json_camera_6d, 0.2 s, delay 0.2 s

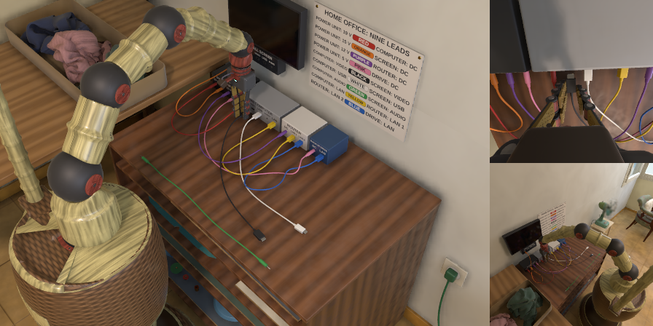R -8 -177 2031, 2 71 71, 68 51 -53, 20. Base. Camera 2063, -2 -70 -71
{"arm": {"position": [-0.008, -0.177, 2.031], "rotation": [0.737, -0.489, 0.467, 0.676, 0.511, -0.531], "gripper": 0.020}, "base": [0.000, 0.000, 0.000]}

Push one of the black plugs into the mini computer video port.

{"arm": {"position": [-0.006, -0.180, 2.034], "rotation": [0.736, -0.489, 0.468, 0.676, 0.510, -0.531], "gripper": 0.010}, "base": [0.000, 0.000, 0.000]}
